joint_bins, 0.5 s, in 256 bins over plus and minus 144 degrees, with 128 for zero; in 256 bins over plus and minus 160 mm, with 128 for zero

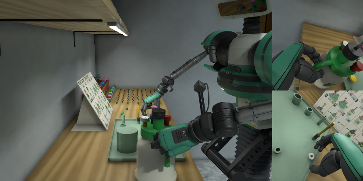R joints 83 117 -116 119 68 -19 11, 295 -484 47, -1 0 -100, 100 1 -1, 43, tips 15 18 124, 24 76 126, 7 76 125, -10 40 66, -21 39 59. L joints 7 92 -26 122 124 -21 21, 412 198 179, -11 -81 -58, -99 2 17, 21, tips 15 -29 124, 24 -64 126, 6 -65 125, -10 -41 66, -21 -39 59. Torso joints 284. Base. Camera 622 859 474, -17 -96 -20, -98 17 1

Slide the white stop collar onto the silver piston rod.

131 125 122 125 120 130 135 53 128 133 127 128 124 127 128 124 127 128 128 127 128 128 128 130 123 130 124 130 119 121 55 128 128 128 128 128 128 128 128 128 128 128 128 128 128 128 128 128 128 128
